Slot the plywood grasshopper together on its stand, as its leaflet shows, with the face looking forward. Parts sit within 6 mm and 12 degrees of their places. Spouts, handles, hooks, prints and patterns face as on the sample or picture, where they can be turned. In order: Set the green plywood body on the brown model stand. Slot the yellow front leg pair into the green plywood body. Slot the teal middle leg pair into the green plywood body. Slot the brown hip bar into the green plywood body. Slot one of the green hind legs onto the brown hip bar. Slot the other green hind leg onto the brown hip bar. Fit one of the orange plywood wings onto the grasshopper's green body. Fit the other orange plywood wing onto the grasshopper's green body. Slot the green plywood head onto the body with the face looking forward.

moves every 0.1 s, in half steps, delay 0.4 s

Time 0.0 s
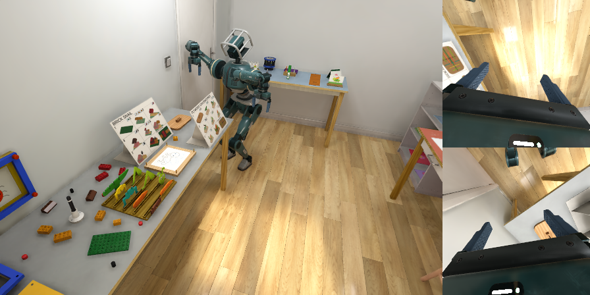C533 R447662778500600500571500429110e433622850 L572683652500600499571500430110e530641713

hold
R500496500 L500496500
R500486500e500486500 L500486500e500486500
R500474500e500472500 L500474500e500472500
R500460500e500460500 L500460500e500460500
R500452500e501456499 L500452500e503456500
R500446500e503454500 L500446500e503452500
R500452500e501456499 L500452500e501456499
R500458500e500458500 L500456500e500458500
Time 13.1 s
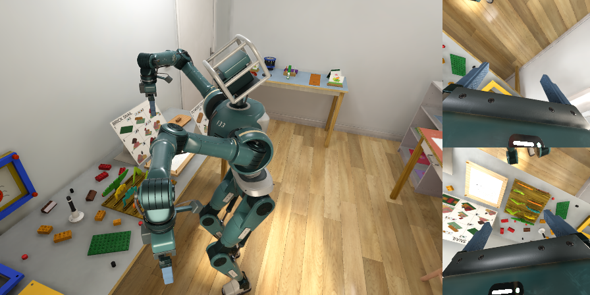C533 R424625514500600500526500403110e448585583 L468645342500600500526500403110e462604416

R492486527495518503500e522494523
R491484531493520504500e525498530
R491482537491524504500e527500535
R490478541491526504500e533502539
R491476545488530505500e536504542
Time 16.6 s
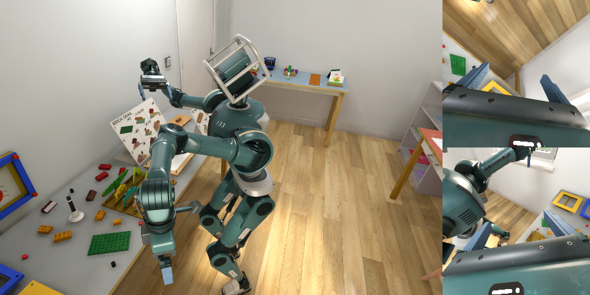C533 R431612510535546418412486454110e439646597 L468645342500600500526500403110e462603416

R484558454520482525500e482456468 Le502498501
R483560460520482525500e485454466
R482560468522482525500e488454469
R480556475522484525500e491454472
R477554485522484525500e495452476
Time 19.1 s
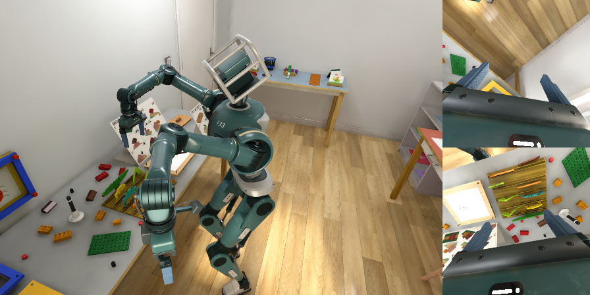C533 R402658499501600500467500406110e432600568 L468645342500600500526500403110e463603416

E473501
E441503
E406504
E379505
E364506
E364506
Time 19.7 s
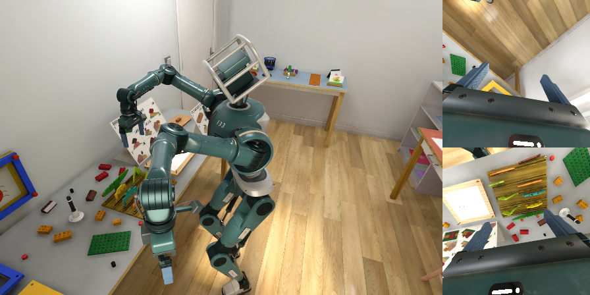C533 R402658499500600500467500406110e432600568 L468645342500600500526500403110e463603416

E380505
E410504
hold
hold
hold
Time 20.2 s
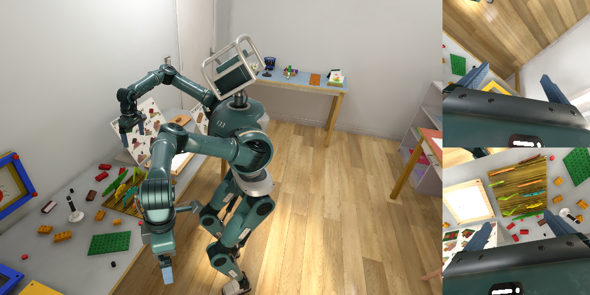C533 R402658499500600500467500406110e432600568 L468645342500600500526500403110e463603416

hold
hold
hold
hold
R494508499500508500500
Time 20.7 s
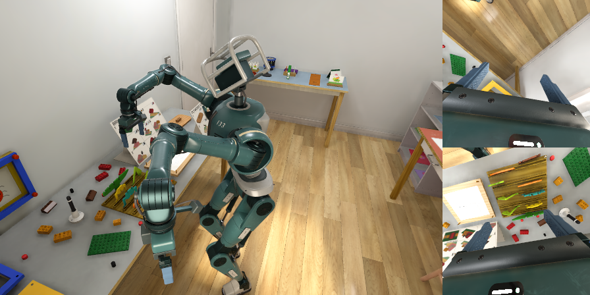C533 R402658499500600500467500406110e432600568 L468645342500600500526500403110e463603416

R487520500500518500460
R474538499500532500460
R464552499500544500460
R456566498500558500460
R449576499500566500460
R446580498500572500460e483534470
R446580498500572500460e484534465
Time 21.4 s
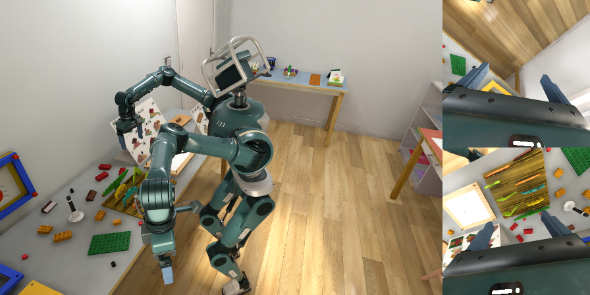C533 R398664499500600500452500412095e431602567 L468645342500600500526500403110e463603416

R444580499498570501461e484538465
R444580499498570501500
R444580499500572500500
R446578498500570500500
R452570496501562502500
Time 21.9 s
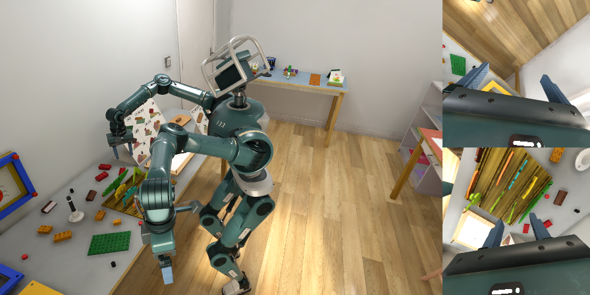C533 R385683498501600501410501456050e426610560 L468645342500600500526500403110e463603416

R459560498501552502500
R472544499500538500500
R480528500498526501500
R490512500
R496504501501504502500
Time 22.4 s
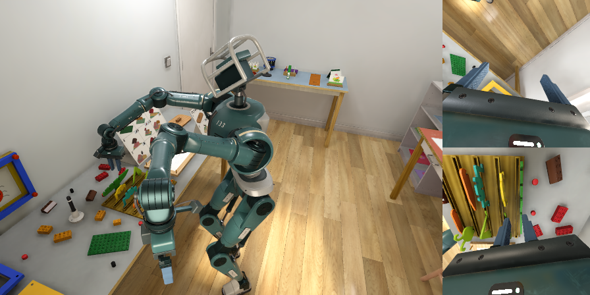C533 R371703498500600500401500515024e423624549 L468645342500600500526500403110e463603416

hold
R502500499500500500500
hold
hold
R500508500
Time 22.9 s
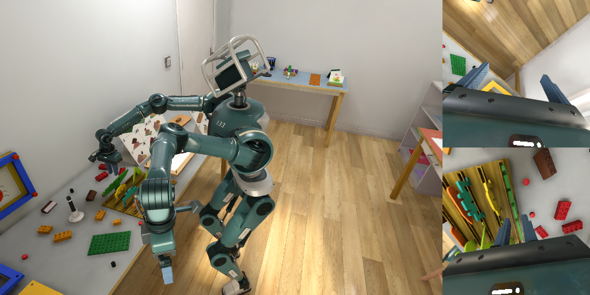C533 R368708498500600500405500531024e423630544 L468645342500600500526500403110e463603416

R502518499
R503534498
R504542499
R503546500
R502542499
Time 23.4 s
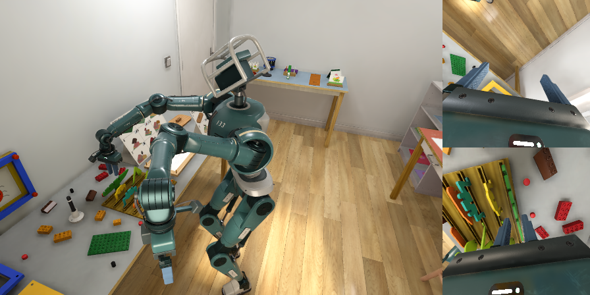C533 R368709498500600500405500530024e423630544 L468645342500600500526500403110e463603416

R500534500500500503500
R500524500
R500514500
R500508500
hold
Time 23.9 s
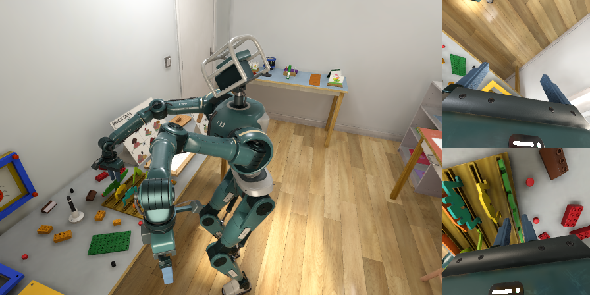C533 R369720498500600500405500530024e423637542 L468645342500600500526500403110e463603416

hold
R500500500500500500476
hold
hold
hold
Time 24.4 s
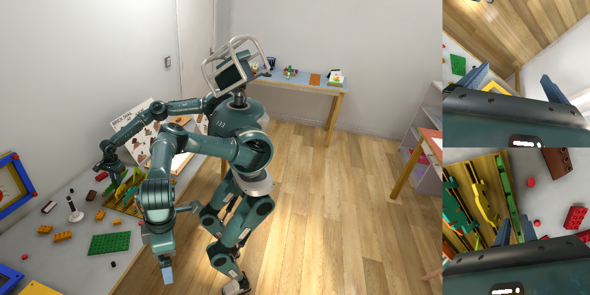C533 R368723498499600500405499530024e423639541 L468645342500600500526500403110e463603416

hold
hold
hold
hold
R500494500
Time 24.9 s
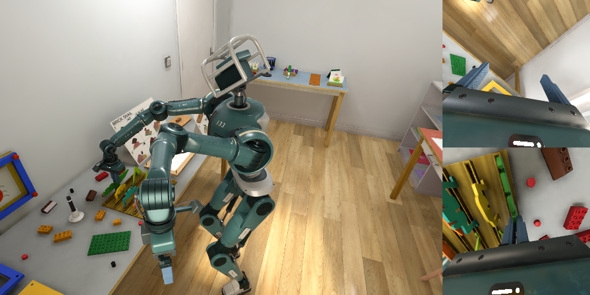C533 R369723498499600500405499530004e423639541 L468645342500600500526500403110e463603416

R500486500
R500472500
R500458500
R499442506
R502434513
R507434530e500442540
R513442550
R518456574
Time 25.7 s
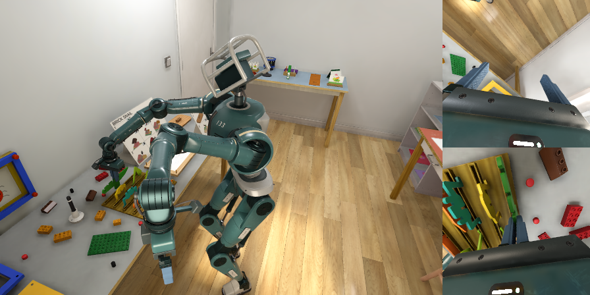C533 R368717498499600500405499530004e423635543 L468645342500600500526500403110e463603416

R523468590500502497500
R525476599e520480603
R524478605500502500500e526490608
R525480606500502500500e533492603
R526480608
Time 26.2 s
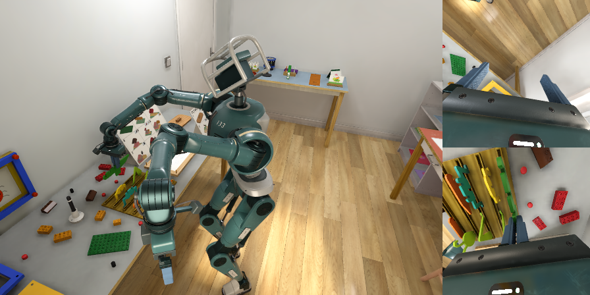C533 R371702508499600500405499530004e423622556 L468645342500600500526500403110e463603416

R526478608500502497500e547500595
R526480608e550506590
R523480608500504500500
R524478605
R527480605502502499500
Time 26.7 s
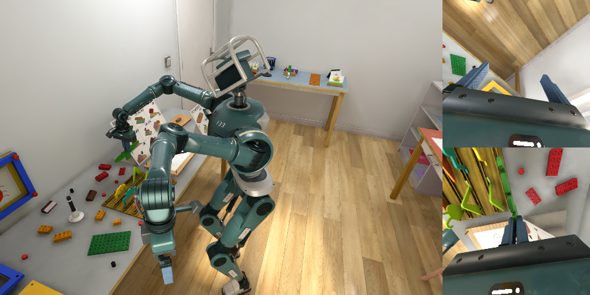C533 R377696535499600500405499532004e431618583 L468645342500600500526500403110e463603416

R525480606502502499500e559524565
R525480609
R526480608500502500500
R525478606500502500500
R525480606
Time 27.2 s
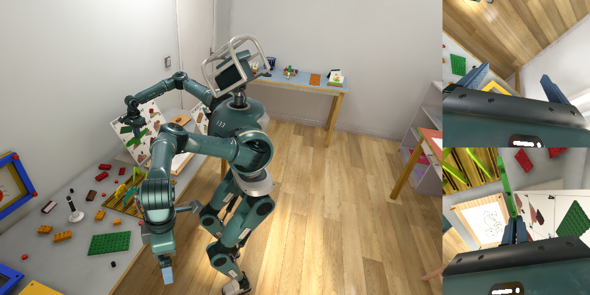C533 R384691563499600499406500534004e445619604 L468645342500600500526500403110e463603416

R525480606502502499500
R526480608502504499500
R525484606
R524490602500502500500
R521496592500502500500
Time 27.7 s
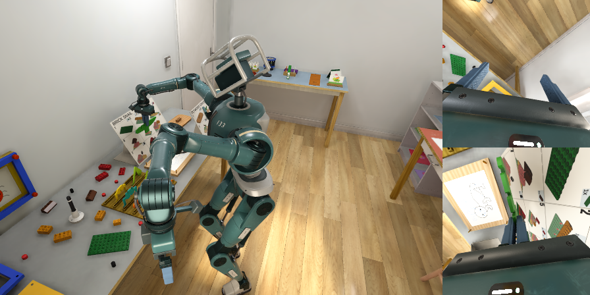C533 R390685591499600499407500536004e461626618 L468645342500600500526500403110e463603416

R519500578
R513504558
R508504537
R503502518
hold
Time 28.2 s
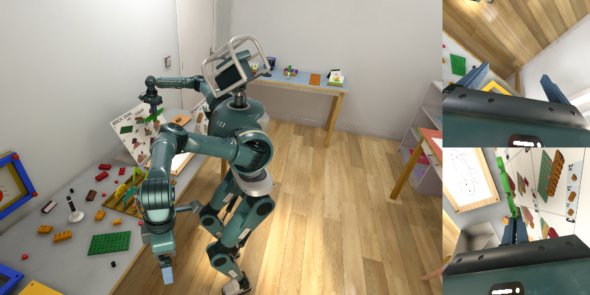C533 R397682617500600499407500538004e472631624 L468645342500600500526500403110e463603416

R500500500500502500500
hold
hold
hold
B498497500
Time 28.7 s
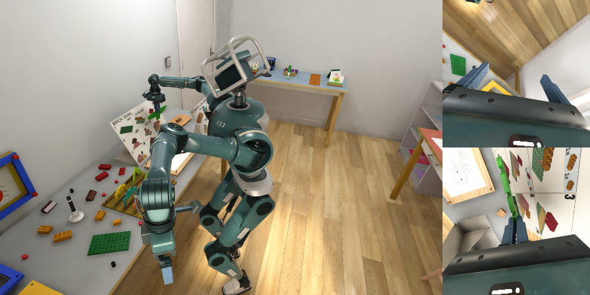C533 R399682626500600500407500538004e474632624 L468645342500600500526500403110e463603416

B495493500
B492487500
B489483500
B486478500
B483474500
B480469500
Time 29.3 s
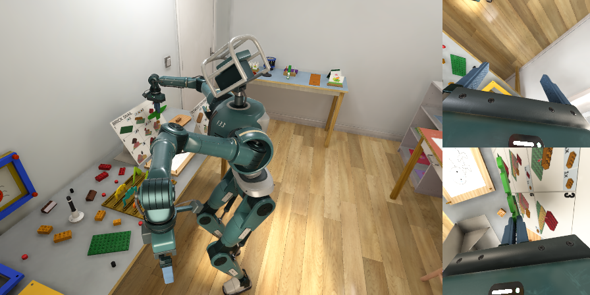C533 R399682627500600500408500539004e475632626 L468646343500600500526500403110e463603417

B478466500
B477464500
B476463500
B475462500
B475462500
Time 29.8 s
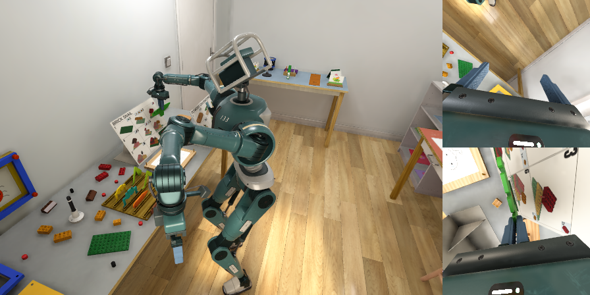C533 R403682641500600500408500539004e479632639 L473645357500600500526500403110e467603431

B475462500
B476463500
B477465500
B479468500
B481471500
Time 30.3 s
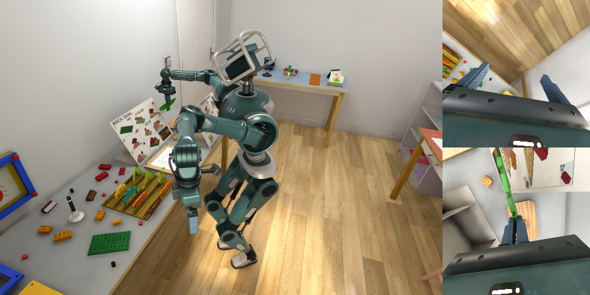C533 R411682663500600499408500539004e486632661 L480645379500600500526500403110e475603453

B484474500
B487478499
B490484499
B493489500
B496494501
